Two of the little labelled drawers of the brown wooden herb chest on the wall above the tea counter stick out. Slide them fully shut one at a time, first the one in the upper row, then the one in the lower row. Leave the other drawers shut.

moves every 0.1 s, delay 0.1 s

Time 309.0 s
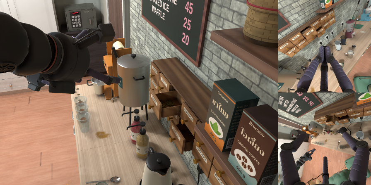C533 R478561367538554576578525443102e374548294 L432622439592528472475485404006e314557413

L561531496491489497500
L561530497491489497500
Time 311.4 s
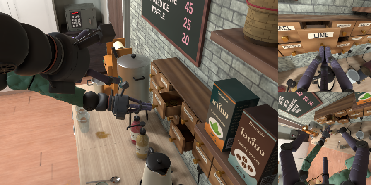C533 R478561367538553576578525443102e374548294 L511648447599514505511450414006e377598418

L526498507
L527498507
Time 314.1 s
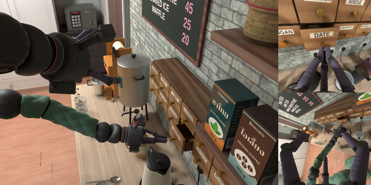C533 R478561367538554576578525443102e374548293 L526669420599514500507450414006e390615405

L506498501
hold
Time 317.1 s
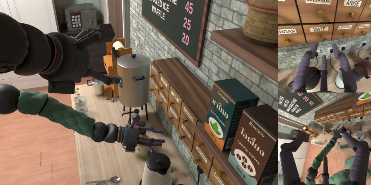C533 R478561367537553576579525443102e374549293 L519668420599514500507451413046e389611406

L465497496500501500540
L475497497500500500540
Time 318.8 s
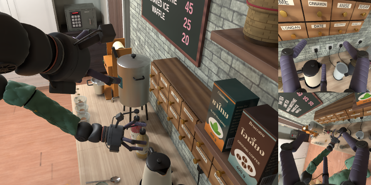C533 R478561367538554576578525443102e374548293 L506666419599514500507451413102e380601408

hold
hold
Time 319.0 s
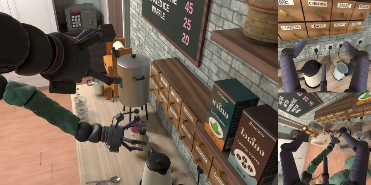C533 R478561367538554576578525443102e374548293 L506667419599514500507451413102e380601408

hold
hold
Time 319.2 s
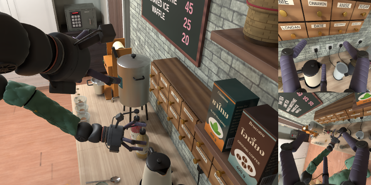C533 R478561367538554576578525443102e374548293 L506667419599514500507451413102e380601408

done
